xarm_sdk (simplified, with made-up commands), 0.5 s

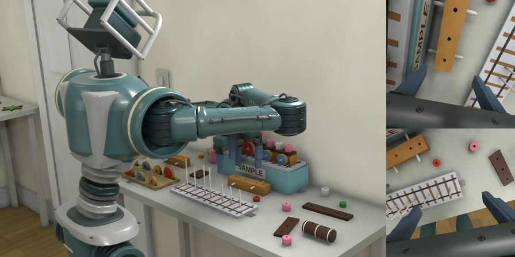R 406 -122 173, 0 0 -100, 0 -100 0, 110. L 495 62 76, 0 0 -100, -99 -16 0, 82. Base. Camera -650 -1330 762, 56 78 -29, 80 -60 -6
right.set_servo_cartesian([405.8, -121.9, 173.1, -180.0, -0.1, 0.0])
right.set_gripper_position(850)
left.set_servo_cartesian([495.0, 61.7, 75.8, -179.9, -0.1, -80.5])
left.set_gripper_position(634)
base.move(0.0, 0.0, 0.0)

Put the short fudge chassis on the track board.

right.set_servo_cartesian([405.6, -121.5, 172.7, -179.9, 0.0, 0.0])
left.set_servo_cartesian([495.4, 61.2, 68.0, -179.8, -0.4, -80.5])
base.move(-0.1, 0.0, 0.0)
